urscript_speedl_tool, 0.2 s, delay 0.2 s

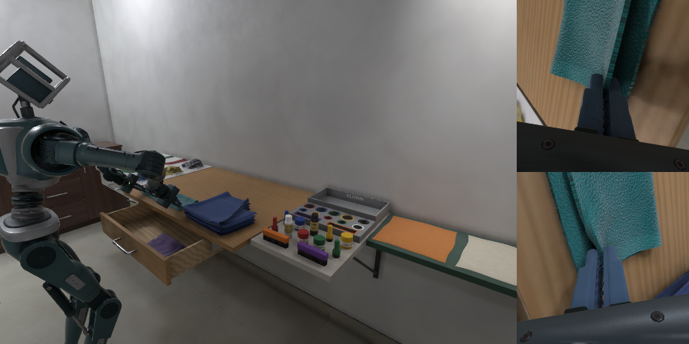R -420 553 1290, 28 73 63, 49 -67 56, 4. L -690 558 1523, 61 62 50, -42 78 -46, 3. Base. Camera 1403, 0 29 96, 100 1 0

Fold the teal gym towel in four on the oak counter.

speedl(in_tool([0.000, 0.000, 0.000, 0.00, 0.00, 0.00]), a=5) # right
rq_move(255) # right
speedl(in_tool([0.001, -0.001, 0.002, 0.00, 0.02, 0.01]), a=5) # left
rq_move(245) # left
set_base([0.000, 0.000, 0.00])
